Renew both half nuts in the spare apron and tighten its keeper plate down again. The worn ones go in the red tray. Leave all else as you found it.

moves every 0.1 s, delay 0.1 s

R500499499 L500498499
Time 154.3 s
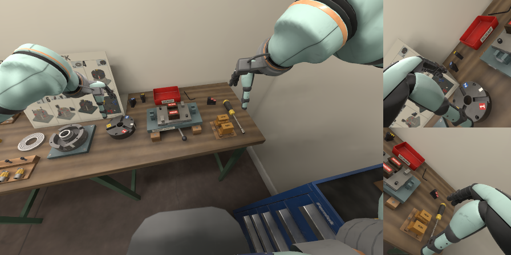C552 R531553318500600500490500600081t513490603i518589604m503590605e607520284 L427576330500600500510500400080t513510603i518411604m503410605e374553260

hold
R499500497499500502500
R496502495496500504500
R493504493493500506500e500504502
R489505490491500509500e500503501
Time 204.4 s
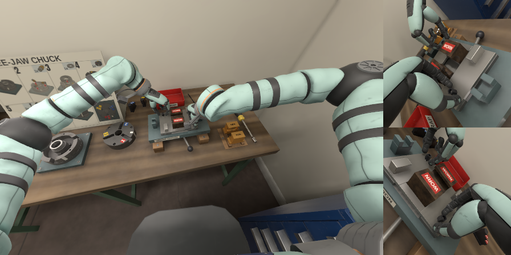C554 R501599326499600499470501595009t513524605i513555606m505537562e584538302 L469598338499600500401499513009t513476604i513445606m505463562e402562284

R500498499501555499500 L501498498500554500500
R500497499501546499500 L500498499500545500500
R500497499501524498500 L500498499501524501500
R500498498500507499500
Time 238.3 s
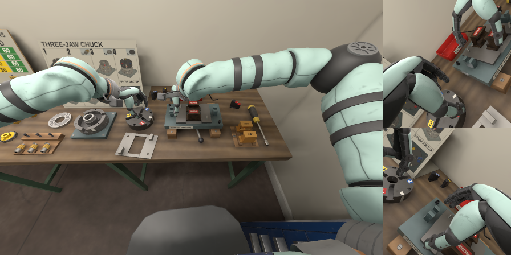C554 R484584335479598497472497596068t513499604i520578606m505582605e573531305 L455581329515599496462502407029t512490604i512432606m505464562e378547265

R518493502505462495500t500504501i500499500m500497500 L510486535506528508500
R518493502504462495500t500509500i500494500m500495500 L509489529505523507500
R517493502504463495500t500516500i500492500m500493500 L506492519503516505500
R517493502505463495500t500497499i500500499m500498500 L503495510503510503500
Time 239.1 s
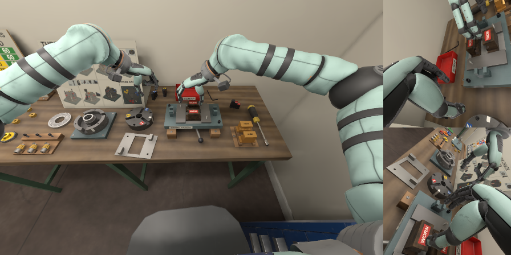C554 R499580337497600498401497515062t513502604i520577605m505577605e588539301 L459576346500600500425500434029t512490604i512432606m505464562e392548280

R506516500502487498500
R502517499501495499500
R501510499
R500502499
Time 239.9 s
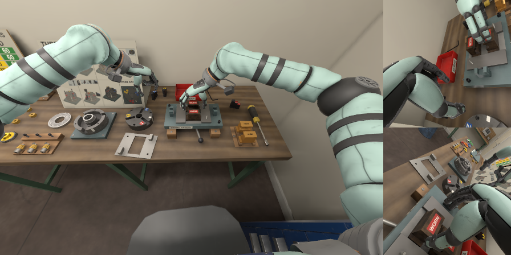C554 R502588338500600500400500497064t513501604i520577605m505577605e587545302 L459576346500600500425500434029t512490604i512432606m505464562e392548280

R500512499499501500500
R500514498
R500514498
R500511498
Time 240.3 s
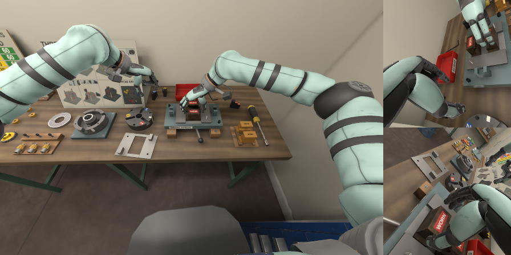C554 R502593337500600499400500498062t513502604i520577605m505577605e587548302 L459576346500600500425500434029t512490604i512432606m505464562e392548280

R500507499
R500503499
hold
hold
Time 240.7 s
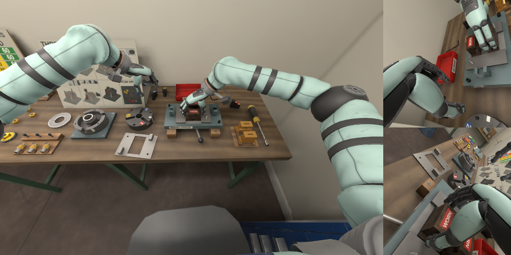C554 R502597337500600499400500498062t513502604i520577605m505577605e586551302 L459576346500600500425500434029t512490604i512432606m505464562e392548280

Rt500504500i500496500m500497500
Rt500506500i500494500m500495500
Rt500506500i500494500
Rt500506500i500494500m500495500
Rt500506500i500495500m500495500
Ri500495500m500495500
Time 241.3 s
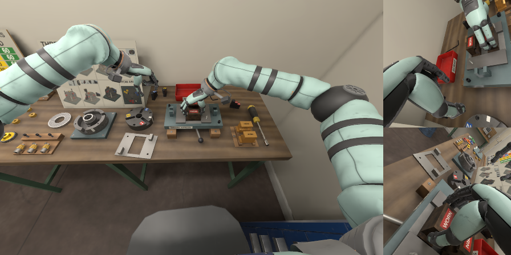C554 R502597337500600499400500498051t513508604i520570605m505572605e586551302 L459576346500600500425500434029t512490604i512432606m505464562e392548280

Rt499500500i501500500m500495500
Rt500505500i500498500m500498499
Rt501514499i500494500m500495499
Rt501523496i499489499m500491497
Rt501523496i499489499m500490498
R500495499t501523496i499488499m500489498
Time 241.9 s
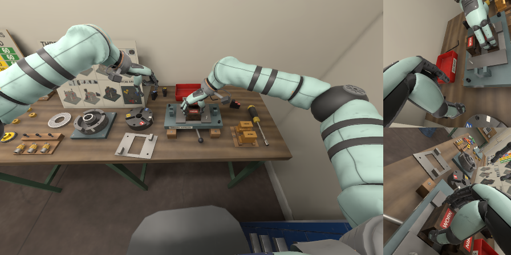C554 R502597337500600499400500498045t513511604i520568605m505569605e586551302 L459576346500600500425500434029t512490604i512432606m505464562e392548280

R500490499
R500484499m500488497
R500480499i499488498
R499471501501501500500
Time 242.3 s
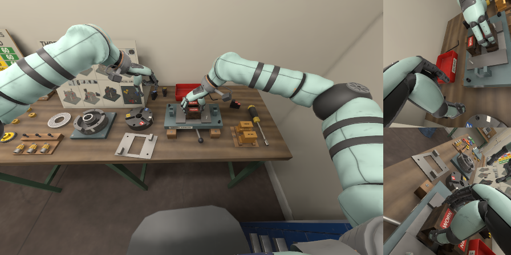C554 R502593337500600499400500498045t513511605i520568606m506568605e587549301 L459576346500600500425500434029t512490604i512432606m505464562e392548279

R499467506501503500500
R497476513501509501500
R495488519501515502500
R495494523502517503500
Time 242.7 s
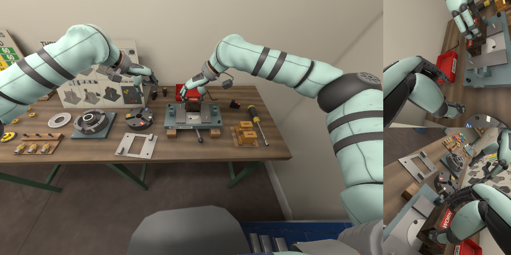C554 R501583342499600500400499508044t513511605i520568605m506568605e585543302 L459576346500600500425500434029t512490604i512432606m505464562e392548279

R495496525502517503500t503523495
R495498526502517502500
R495498525502518502500
R494497525502518502500e486495505
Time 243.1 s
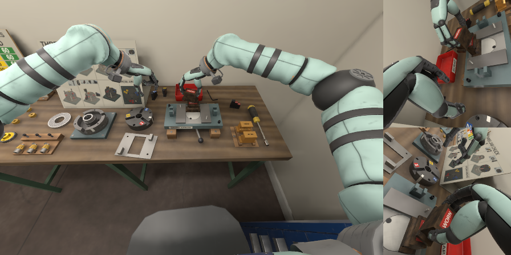C554 R498583354496600503406496534044t514511605i520568605m506568605e582542303 L459576346500600500425500434029t512490604i512432606m505464562e392548279

R494497525503517502500e485495505
R495497526503518502500e484497505
R495496526503518502500e482497505
R494497525502517502500e480498504
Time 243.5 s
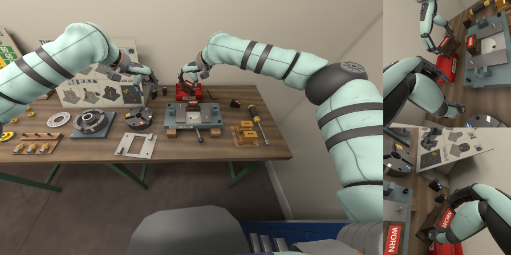C554 R496582366495600506419492558044t514511604i520568605m506568605e576539305 L459575346500600500425500434029t512490604i512432606m505464562e392547279

R494497525502517503500e478498504
R495497525503518502500
R495497525503518502500
R494497525503518502500
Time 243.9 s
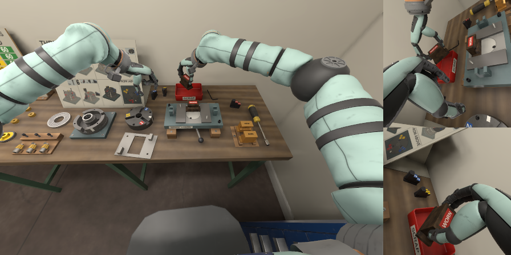C554 R493582378494599510437488577044t514511604i520568605m506568605e568538306 L459575346500600500425500434029t512490604i512432606m505464562e392547279

R494498525502518502500t500523496m499489498
R495500522502518502500
R496505518503516502500
R498517512502510501500
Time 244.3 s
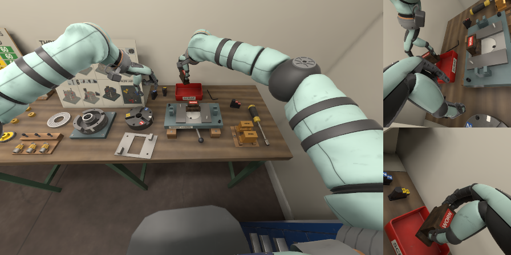C554 R490584389494599514460485590045t514511605i520568605m505568606e555539307 L459575346500600500425500434029t512490604i512432606m505464562e392547279

R499528507
R501525502
R502517499
R501507497
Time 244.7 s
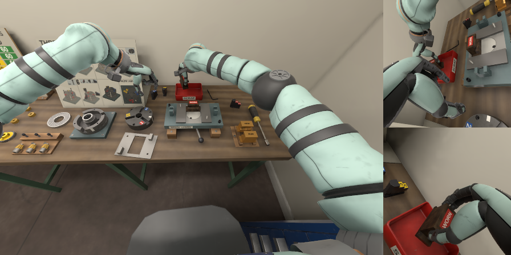C554 R490595393494599515465484592045t514510605i520568605m505568606e548546307 L459575346500600500425500434029t512490604i512432606m505464562e392547279

R501499496501500500500
hold
R501496497
R501498497
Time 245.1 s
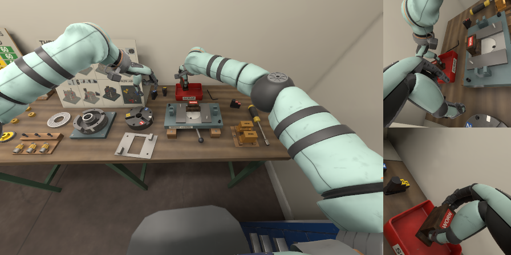C554 R490596393494599516465483592045t514510605i520568605m505568606e547547307 L459575346500600500425500434029t512490604i512432606m505464562e392547279

R501505497
R501512497
R502516497501500500500
R502516497
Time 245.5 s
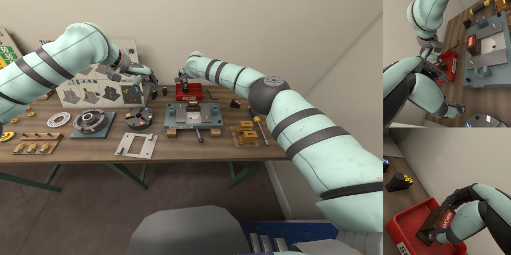C554 R489601393494599516465483592045t514510605i520568605m505568606e547549307 L459575346500600500425500434029t512490604i512432606m505464562e392547279

R501511497
R501506496
R502503497
R502502497
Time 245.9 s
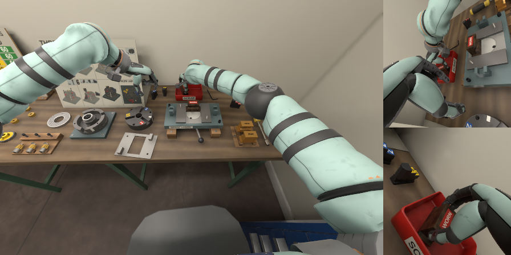C554 R490607393494598516465483592045t514510605i520568605m505568606e545553306 L459575346500600500425500434029t512490604i512432606m505464562e392547279

R501500496
hold
hold
hold
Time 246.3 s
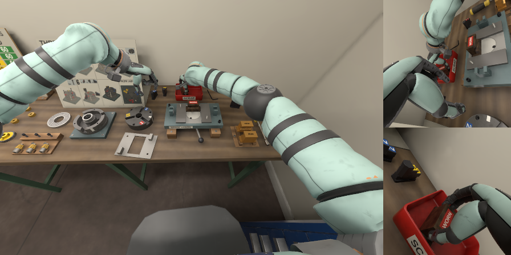C554 R490609393494598516465483592045t514510605i520568605m505568606e545554306 L459575346500600500425500434029t512490604i512432606m505464562e392547279

hold
hold
R502495496
R502495495
hold
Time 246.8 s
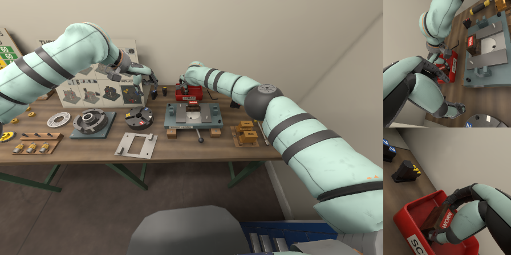C554 R490608392494598516465483592045t514510605i520568605m505568606e545554306 L459575346500600500425500434029t512490604i512432606m505464562e392547279

Rt500524495
hold
Rt500523496i499489499m500490498
R502497497500499500500t500511499i499495500m500495499
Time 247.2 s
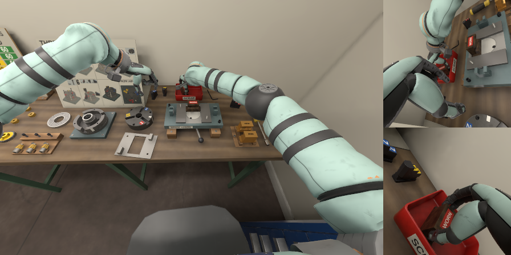C554 R490608392494598516465483592045t513511605i520568605m505568606e546554306 L459575346500600500425500434029t512490604i512432606m505464562e392547279

R502497497500498500500t501500500i500501500m500499500
Rt501499500m500501500
R501496497501501500500t501499500i500502500m500502500
R501492497t500499500i500502500m500503500e498494501
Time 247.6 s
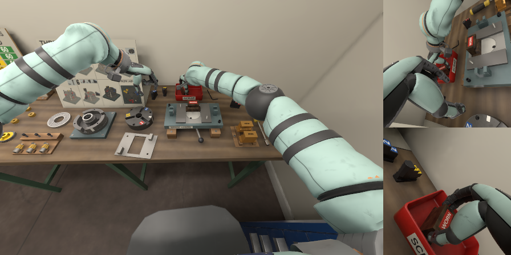C554 R490608392494598516464483592048t513508605i520569605m505569606e546554306 L459575346500600500425500434029t512490604i512432606m505464562e392547279

R501486497500501500500t500498500i500504500m500504500e500491501
R501480497t500492500i500509500m500508500
R501475497t499491499m500508499
R502468497t499494499
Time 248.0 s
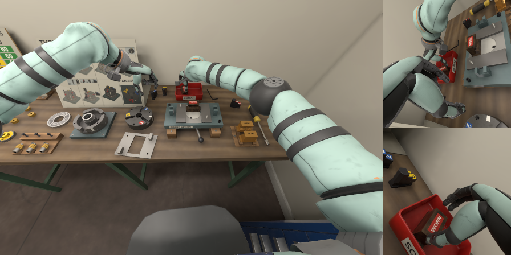C554 R490602392494598517465482592059t513503605i520575605m505575606e548550307 L459575346500600500425500434029t512490604i512432606m505464562e392547279

R502460495
R503462491500497500500t500501500
R505472486499491499500
R506482484498486498500
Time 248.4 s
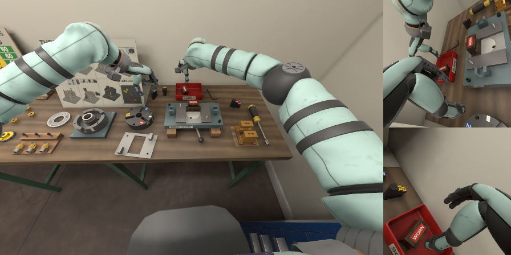C554 R490587390494598516462482591067t513499604i520578605m505579605e552542308 L459575346500600500425500434029t512490604i512432606m505464562e392547279

R506489483498484498500
R506493481498483498500e518498499
R507494479498483498500
R507494478499483498500
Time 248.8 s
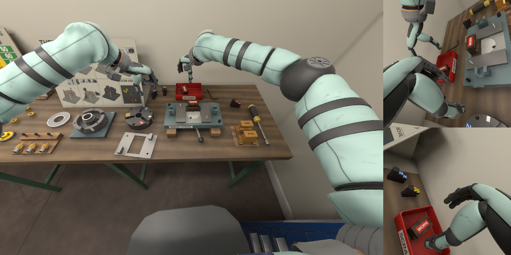C554 R493582382494599512440486579066t513500604i520578605m505579605e562539307 L459575346500600500425500434029t512490604i512432606m505464562e392547279

R507495478498482498500
R506496479498482498500
R506496479498483498500
R506496479498483498500
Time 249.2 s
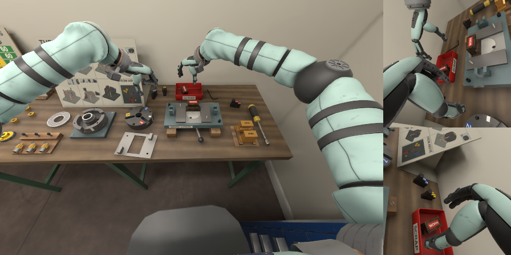C554 R495581373494599509421490560066t513500604i520578605m505579605e570539306 L459575346500600500425500434029t512490604i512432606m505464562e392547279

R506496479498482498500
R506496479498482498500
R507496479498483498500
R507496479498483498500
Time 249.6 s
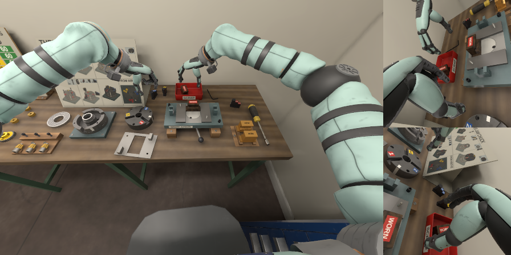C554 R498579364496600506407494537066t513500604i520578605m505579605e575541305 L459575346500600500425500434029t512490604i512432606m505464562e392547279

R506496479498483498500
R506497479498483497500
R505497480498483497500
R504503482498485498500
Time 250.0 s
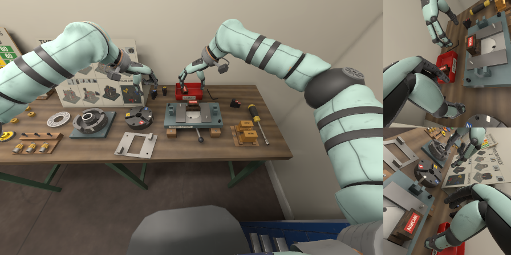C554 R501578355498600503401498512066t513500604i520578605m505579605e578542305 L459575346500600500425500434029t512490604i512432606m505464562e392547279

R504512486498489499500
R503517491499494499500e499508500
R501517496
R501511498
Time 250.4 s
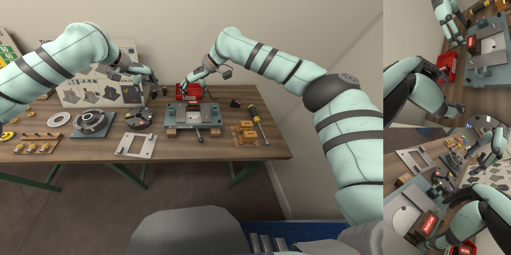C554 R502584351500600501400500498066t513500604i520578605m505579605e579546304 L459575346500600500425500434029t512490604i512432606m505464562e392548279

hold
R500499499
hold
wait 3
R500499500
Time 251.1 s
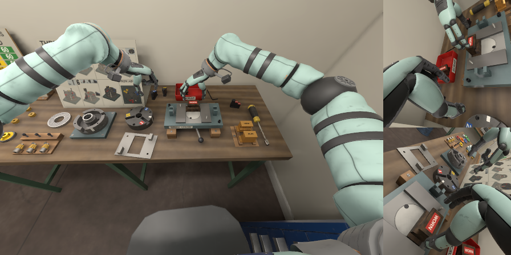C554 R502587351500600501400500498066t513500604i520578605m505579605e579547304 L459575346500600500425500434029t512490604i512432606m505464562e392548279

R500499501
R500499500
hold
hold
R500505499t500503500i500499500m500499500
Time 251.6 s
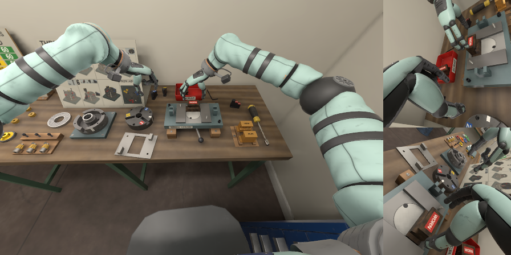C554 R502587351500600501400500498066t513500604i520578605m505579605e578547305 L459575346500600500425500434029t512490604i512432606m505464562e392548279

R500512499499500500500t500510500i500496500m500495500
R500515499t500504500i500499500m500498500
R500515499t500499500i500499500
R500511499
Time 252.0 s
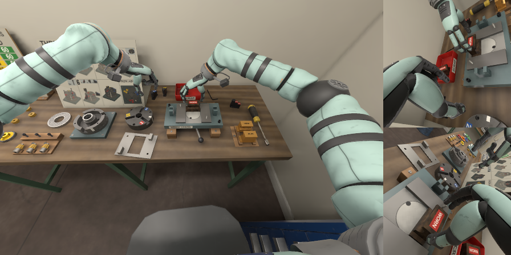C554 R501592351500600499400500498057t513506604i520576605m505576605e578550305 L459575346500600500425500434029t512490604i512432606m505464562e392548279

R500507499
R500503499
hold
hold
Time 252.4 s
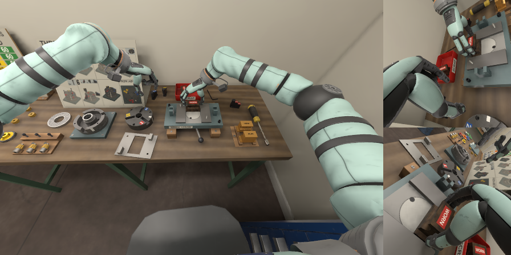C554 R501596352500600500400500498062t513502604i520576605m505577605e577553305 L459575346500600500425500434029t512490604i512432606m505464562e392548279

Rt500503500i500498500m500497500
Rt500506500i500495500m500495500
Rm500495500
Rt500505500i500495500m500495500
Rt500505500i500495500m500495500
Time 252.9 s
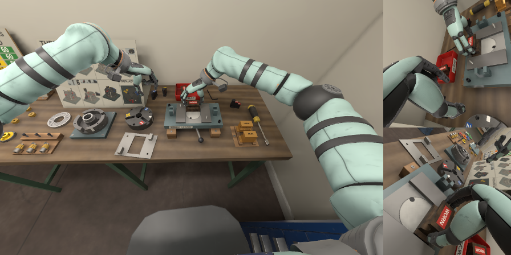C554 R501596352500600500400500498052t513507604i520572605m505572605e577553305 L459575346500600500425500434029t512490604i512432606m505464562e392548279

Rt500505500i500495500m500495500
Rt500499500i500495500m500495500
Rt500504500i500498500m500498500
Rt501513499i500495500m500495499
Rt501523497i499492499m500492498
Rt501524496i499490499m500491498
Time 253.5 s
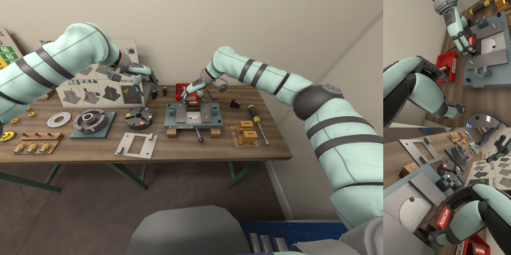C554 R501596352500600500400500498046t513509604i520568606m505568605e577553305 L459575346500600500425500434029t512490604i512432606m505464562e392548279

R500495498t501524495i499488498m500489497
R500490498
R500484499
R500479499
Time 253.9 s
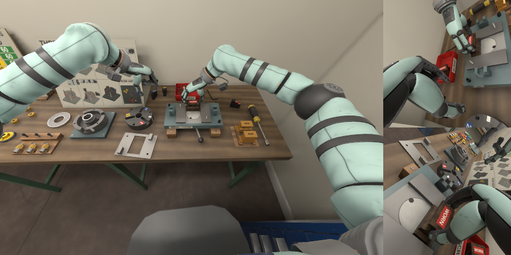C554 R501594351500600499400500498044t513511605i520568605m505568605e578552304 L459575346500600500425500434029t512490604i512432606m505464562e392547279

R501471501
R501467505500503501500
R501477510501509501500
R501488513501514502500
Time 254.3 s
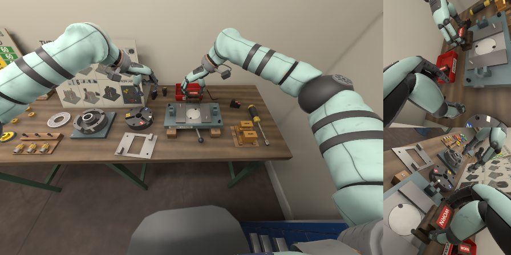C554 R501583354499600500400499502044t513511604i520568605m505568605e577547305 L459575346500600500425500434029t512490604i512432606m505464562e392547279

R501494516502517502500
R501496518502518502500e499495500
R501496518502517502500e498495500
R502497518502517502500e496497501
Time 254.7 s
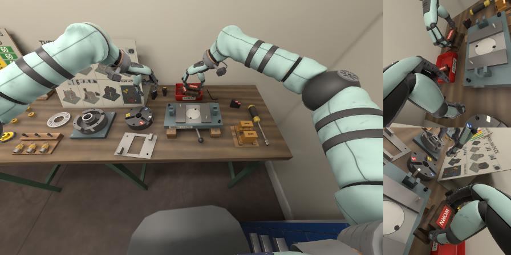C554 R502582362497600502404496527044t513511604i520568605m506568605e577544305 L459575346500600500425500434029t512490604i512432606m505464562e392547279

R502497518502518502500e496498501
R501497518502518502500e493497502
R501498518502517502500e492497502
R501497518502517502500e491496502
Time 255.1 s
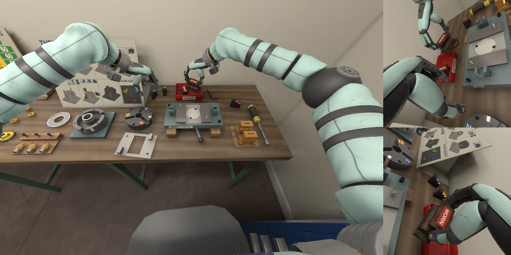C554 R502582371495600505415493552044t513511604i520568605m506568605e576542305 L459575346500600500425500434029t512490604i512432606m505464562e392547279

R501497518502517502500e490496502
R501496518503518502500e488496503
R501496519503518502500e487498502
R501497518502517503500e484497503
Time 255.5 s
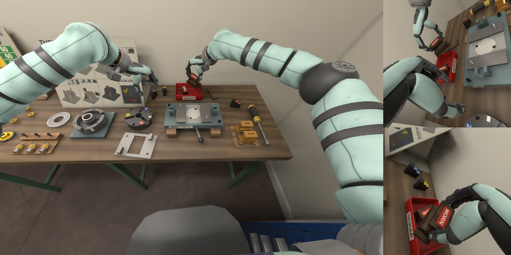C554 R502582380494599510432488572044t513511604i520568605m506568605e573540305 L459575346500600500425500434029t512490604i512432606m505464562e392547279

R501498517502517502500
R501497517502518502500
R501501515502518502500t503523496
R501505512502516502500
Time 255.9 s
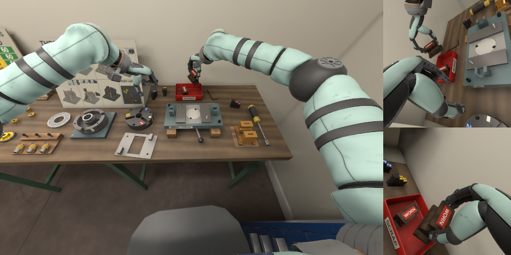C554 R503583389493599513454485587044t513511604i520568605m506568605e567538307 L459575346500600500425500434029t512490604i512432606m505464562e392547279

R501517509502510501500
R501527506501504500500
R501525502
R501517498
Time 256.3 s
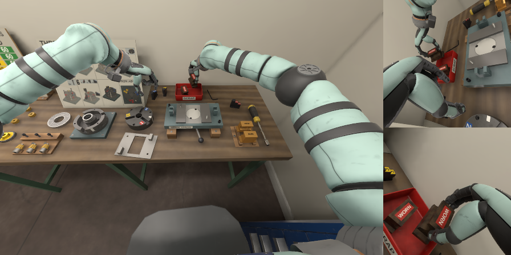C554 R503593393494599515465483592045t514510605i520567605m506568605e561543307 L459575346500600500425500434029t512490604i512432606m505464562e392547279

R501506497
hold
hold
hold
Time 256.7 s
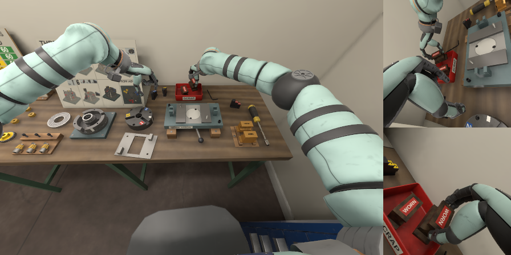C554 R503596393494599516465483592045t514510605i520567605m506568605e560546307 L459575346500600500425500434029t512490604i512432606m505464562e392547279

hold
Rt500524495
R501496497
hold
hold
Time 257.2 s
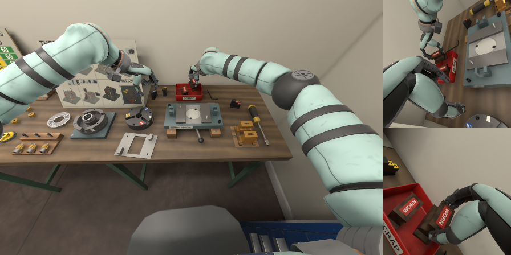C554 R503596393494599516465483592044t513510605i520567605m506568605e560546307 L459575346500600500425500434029t512490604i512432606m505464562e392547279

R501504497
R501513497
R501517497
R501516497501500500500
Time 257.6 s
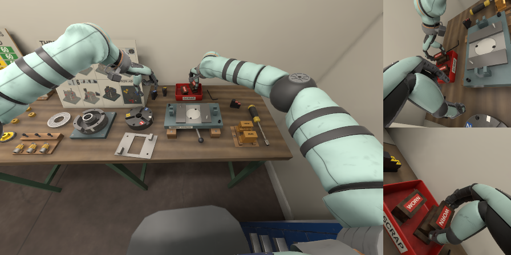C554 R503601393494599516465483592044t513510605i520567605m506568605e560548307 L459575346500600500425500434029t512490604i512432606m505464562e392547279

R501511497
R501506497
R500504497
R501503497
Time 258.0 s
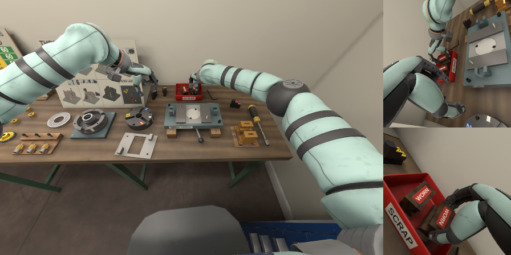C554 R503607393494598516465482592044t513510605i520567605m506568605e559551307 L459575346500600500425500434029t512490604i512432606m505464562e392547279

R501500497
hold
hold
R501500498500499500500t502518497i499492499m499492499
